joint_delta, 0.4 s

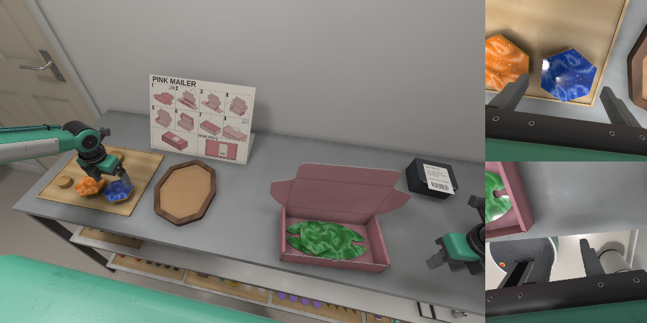R joints 42 83 -63 126 73 -76 39, 397 -410 950, 1 0 -100, 8 -100 0, 40. L joints 87 76 -118 95 85 -59 20, 492 545 884, 1 1 -100, -1 -100 -1, 105. Torso joints 735. Base. Head 12 49. Camera 129 16 1523, 64 14 -76, 21 -98 0

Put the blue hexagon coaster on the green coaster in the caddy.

L453474494473494550512500 B500500500
